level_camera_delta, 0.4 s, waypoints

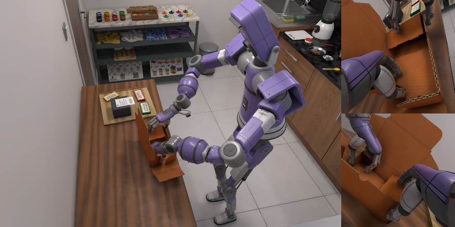R -45 1126 1083, -33 93 -18, -79 -38 -47, 80, tips 14 -2 124, 21 93 126, 4 93 125, -13 93 120. L -43 1165 917, -7 100 -4, 75 2 -66, 36, tips 14 -20 124, 24 -71 125, 4 -71 125, -10 -42 59. Base. Camera 2030, 2 67 74, 100 -2 0

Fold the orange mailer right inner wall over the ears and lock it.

R500513500501500495485t501503500i500499499m500499500r500495501 L500516500500500497498t501497500i500499500m501499500r500502509 B500500500
